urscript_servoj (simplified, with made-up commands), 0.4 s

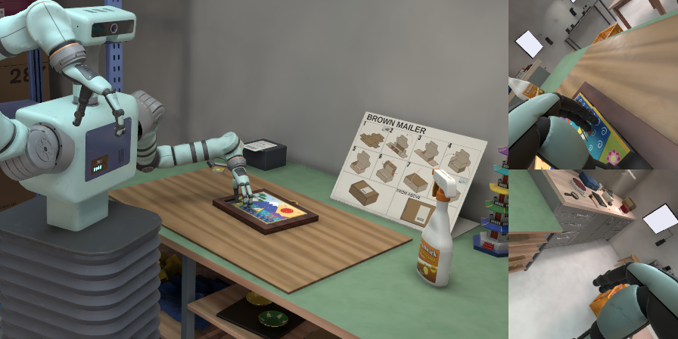R joints 28 134 3 96 154 -90 42, 363 -392 536, 0 0 -100, 100 0 0, 81, tips 13 -10 103, 18 89 104, 3 90 105. L joints -26 35 47 99 121 -103 -39, 207 534 44, 12 -8 -99, -80 58 -14, 55, tips 13 -5 105, 18 -73 105, 3 -73 105. Torso joints 315. Base. Camera 1137 -1366 874, -40 86 -32, 90 44 5
right: servoj([0.4860, 2.3315, 0.0595, 1.6800, 2.6964, -1.5638, 0.7305])
right: rq_move(0)
right: set_thumb([0.013, -0.010, 0.103])
right: set_index([0.018, 0.089, 0.104])
right: set_middle([0.003, 0.090, 0.105])
left: servoj([-0.4519, 0.6133, 0.8197, 1.7318, 2.1185, -1.8062, -0.6765])
left: rq_move(80)
left: set_thumb([0.013, -0.005, 0.105])
left: set_index([0.018, -0.073, 0.105])
left: set_middle([0.003, -0.073, 0.105])
set_torso([0.315])
set_base([0.000, 0.000, 0.0000])

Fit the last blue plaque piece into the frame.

right: servoj([0.4873, 2.3316, 0.0589, 1.6800, 2.6969, -1.5647, 0.7308])
left: servoj([-0.4773, 0.6237, 0.8634, 1.7625, 2.1373, -1.8098, -0.6219])
left: rq_move(96)
left: set_thumb([0.013, -0.009, 0.105])
left: set_index([0.018, -0.070, 0.105])
left: set_middle([0.003, -0.071, 0.105])
